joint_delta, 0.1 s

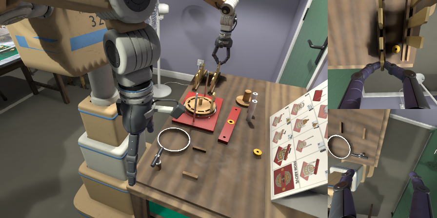R joints 114 47 -120 111 -73 11 -129, 364 -333 1051, 0 1 -100, 18 -98 -1, 126, tips 0 -75 146, 0 74 147. L joints 88 43 -128 48 -57 24 102, 435 523 920, -1 0 -100, -100 1 1, 2, tips 0 9 145, 0 -9 146. Torso joints 621. Base. Camera 516 -590 1394, -29 74 -61, 93 36 0

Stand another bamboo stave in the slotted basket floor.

R501501500501500500500500t500500500 L559524522541431479397498t500482490i500527484 B500500500
